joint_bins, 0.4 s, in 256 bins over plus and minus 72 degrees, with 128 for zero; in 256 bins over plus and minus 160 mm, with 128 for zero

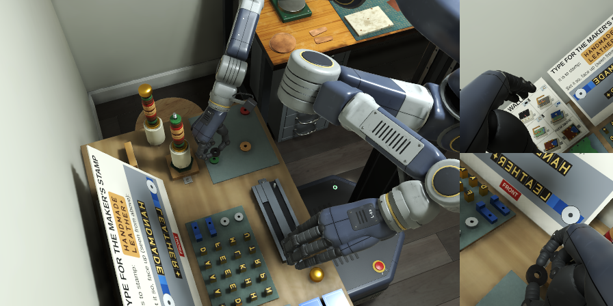R joints 57 67 -117 99 44 -32 51, 462 -114 914, -9 26 -96, 95 32 0, 13, tips 17 27 107, 17 65 108, 7 44 63, -10 42 57, -22 42 51. L joints -23 105 67 120 -61 -115 -94, 421 319 1260, 25 -4 -97, -95 16 -26, 96, tips 15 12 123, 21 -106 124, 4 -106 125, -13 -107 122, -28 -104 102. Torso joints 691. Base. Camera 669 549 2022, -19 -50 -85, -94 35 0

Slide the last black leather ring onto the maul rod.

128 162 137 136 182 130 98 0 128 128 128 128 128 128 128 128 128 128 128 128 128 128 128 128 128 128 128 128 128 128 255 128 128 128 128 128 128 128 128 128 128 128 128 128 128 128 128 128 128 128
